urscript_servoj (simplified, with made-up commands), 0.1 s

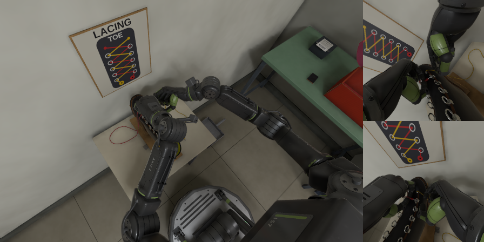R joints 49 26 -39 86 65 -56 56, 598 -34 171, -8 82 -57, 99 0 -14, 5, tips 17 32 106, 18 62 108, 6 44 74, -10 40 66, -21 39 60. L joints 53 5 -47 92 1 -84 26, 609 13 181, 36 21 -91, -91 31 -29, 0, tips 18 -36 107, 19 -52 107, 6 -44 67, -10 -41 60, -21 -40 54. Torso joints 236. Base. Camera 314 154 800, 27 -34 -90, -62 -78 11
right: servoj([0.8510, 0.4544, -0.6864, 1.4925, 1.1275, -0.9709, 0.9742])
right: rq_move(241)
right: set_thumb([0.017, 0.032, 0.106])
right: set_index([0.018, 0.062, 0.108])
right: set_middle([0.006, 0.044, 0.074])
right: set_ring([-0.010, 0.040, 0.066])
right: set_little([-0.021, 0.039, 0.060])
left: servoj([0.9177, 0.0893, -0.8278, 1.5983, 0.0202, -1.4729, 0.4451])
left: rq_move(255)
left: set_thumb([0.018, -0.036, 0.107])
left: set_index([0.019, -0.052, 0.107])
left: set_middle([0.006, -0.044, 0.067])
left: set_ring([-0.010, -0.041, 0.060])
left: set_little([-0.021, -0.040, 0.054])
set_torso([0.236])
set_base([0.000, 0.000, 0.0000])

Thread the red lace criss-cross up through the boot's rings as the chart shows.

right: set_thumb([0.018, 0.032, 0.106])
right: set_index([0.018, 0.061, 0.108])
right: set_middle([0.006, 0.044, 0.075])
right: set_little([-0.021, 0.039, 0.059])
left: servoj([0.9061, 0.0536, -0.8149, 1.5753, -0.0040, -1.4837, 0.5003])
left: rq_move(254)
left: set_thumb([0.018, -0.038, 0.106])
left: set_index([0.020, -0.050, 0.106])
